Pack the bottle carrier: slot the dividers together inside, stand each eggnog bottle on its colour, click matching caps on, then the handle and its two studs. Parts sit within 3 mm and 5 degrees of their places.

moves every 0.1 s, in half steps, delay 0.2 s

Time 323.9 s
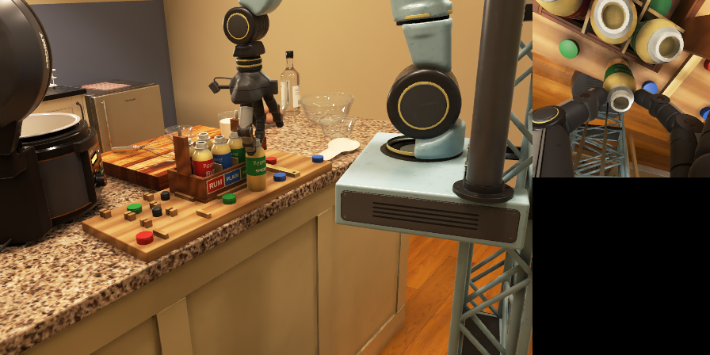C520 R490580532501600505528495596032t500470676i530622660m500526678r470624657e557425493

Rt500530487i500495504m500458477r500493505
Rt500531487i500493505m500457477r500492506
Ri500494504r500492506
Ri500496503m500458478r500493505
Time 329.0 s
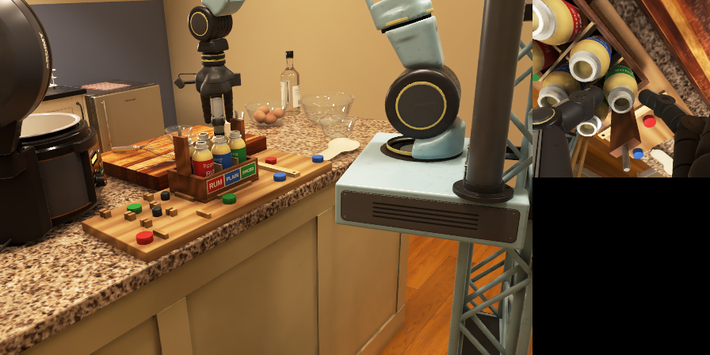C520 R466579556500600504489496599045t500465676i530617663m500533678r470615664e535432504

Rr500502498
R500486500t500502499m500497499
R502462500t500505499i500497502m500492498r500500499
R510434502500494500500t500502500i500501500m500497500r500503497
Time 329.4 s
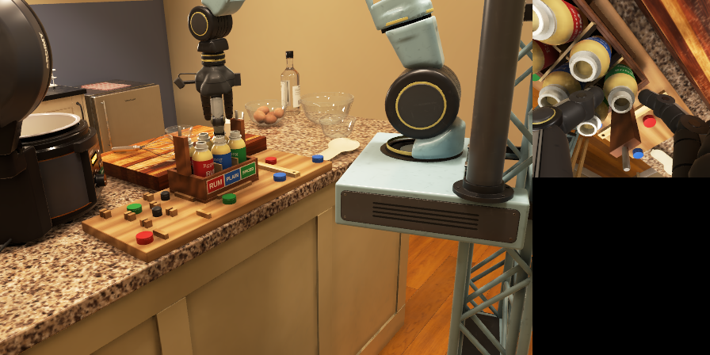C520 R466579556500600504489496599044t500465676i530624658m500533678r470622659e535432504

R523412508500484500500m500501501r500505496
R548422518498478500500t500499500r500503497
R578458531498476500500t500499500r500504496
R597504538498476498500
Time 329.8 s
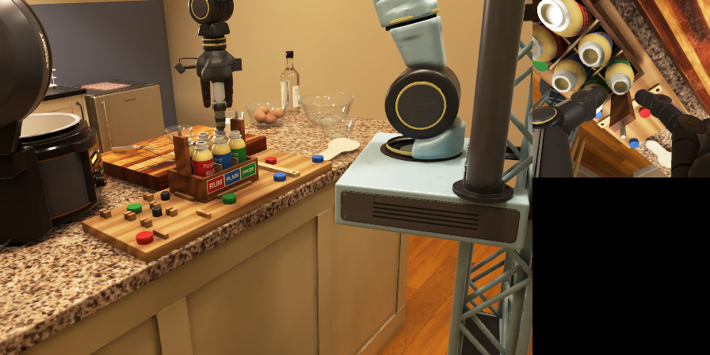C520 R468567557499600505484495599038t500468676i530624657m500529678r470621660e544429500

R601534539500476498500
R598550536500476498500
R594556535500476500500
R593560537498478500500
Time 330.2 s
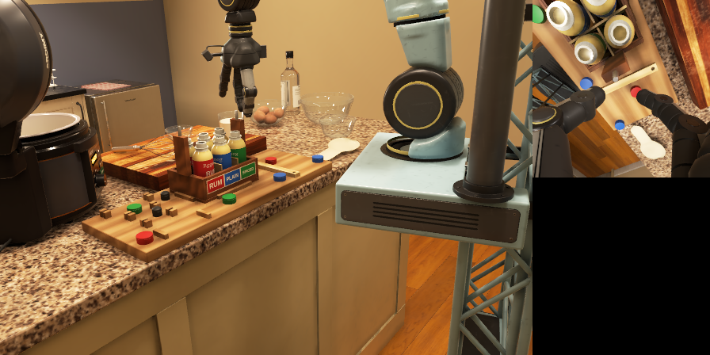C520 R485565563499600503467496594040t500467676i530625657m500530678r470625657e555426499

R594560535498478498500
R594560535500476498500
R594560533500476498500
R592560535500476498500
